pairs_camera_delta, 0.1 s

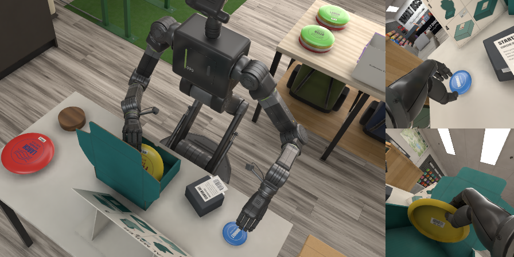R -217 92 1467, 7 100 -5, 17 -6 -98, 0, tips 14 38 122, 19 52 125, 3 52 124, -11 51 119, -27 52 109. L 197 348 1421, -19 69 70, 59 -48 64, 45, tips 15 -17 124, 21 -77 126, 4 -77 125, -12 -77 122, -28 -79 109. Base. Camera 1378, 10 -62 -78

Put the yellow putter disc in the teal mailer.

R: position x=-4 y=-3 z=+16 rotation rx=-0.2 ry=+0.0 rz=+0.3 thumb thumb_x=-3 thumb_y=+17 thumb_z=-7 index index_x=+1 index_y=-18 index_z=-9 middle middle_x=+1 middle_y=-6 middle_z=-3 ring ring_x=+0 ring_y=-4 ring_z=-2 little little_x=+0 little_y=+0 little_z=+0 | L: position x=+0 y=+0 z=+0 rotation rx=-0.1 ry=+0.0 rz=+0.0 grip=-1 thumb thumb_x=+0 thumb_y=+0 thumb_z=+0 index index_x=+0 index_y=+0 index_z=+0 middle middle_x=+0 middle_y=+0 middle_z=+0 ring ring_x=+0 ring_y=+0 ring_z=+0 little little_x=+0 little_y=+0 little_z=+0 | base forward=+0 left=+0 turn_left=+0.0
